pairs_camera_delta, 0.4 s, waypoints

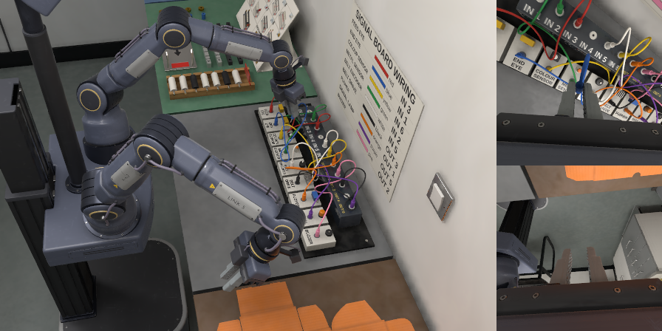R -47 264 1223, -58 64 51, 21 72 -66, 22. L 143 -171 1707, 23 67 70, 61 46 -65, 11. Base. Camera 1328, 3 -68 -73

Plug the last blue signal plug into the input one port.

R: position x=+0 y=+0 z=+0 | L: position x=+61 y=-82 z=+69 rotation rx=+13.4 ry=+16.7 rz=-2.9 grip=-10 | base forward=+0 left=+0 turn_left=+0.0
